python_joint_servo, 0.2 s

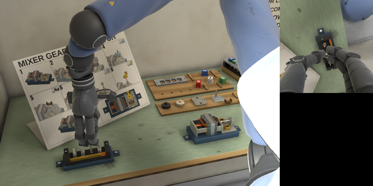R joints -21 137 31 127 -62 34 56, 579 -341 79, 0 0 -100, -19 98 0, 2, tips 0 -13 177, 15 9 177, -15 13 179. Torso joints 360. Base. Camera 184 333 662, 29 -82 -50, -95 -30 -5
arm.servo_j([-0.364, 2.384, 0.542, 2.216, -1.090, 0.589, 0.981])
arm.gripper.move(0.002)
arm.move_thumb(0.000, -0.013, 0.177)
arm.move_index(0.015, 0.009, 0.177)
arm.move_middle(-0.015, 0.013, 0.179)
torso.move(0.360)
base.move(0.000, 0.000, 0.000)

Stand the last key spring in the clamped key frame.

arm.servo_j([-0.369, 2.385, 0.543, 2.216, -1.085, 0.586, 0.976])
arm.gripper.move(0.000)
arm.move_thumb(0.000, -0.010, 0.175)
arm.move_middle(-0.015, 0.008, 0.177)
